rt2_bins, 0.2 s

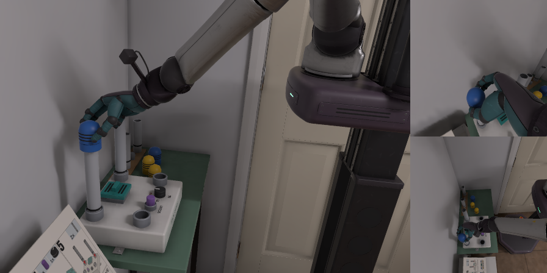R 599 194 287, 48 46 -75, 71 -71 1, 41, tips 17 18 124, 25 74 125, 7 75 125, -10 42 56, -22 42 51. Base. Camera 295 868 584, 7 -92 -38, -99 -10 8

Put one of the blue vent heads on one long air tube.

0 128 128 128 128 128 128 184 128 128 128 128 128 128 128 128 128 128 128 128 128 128 128 128 128 128
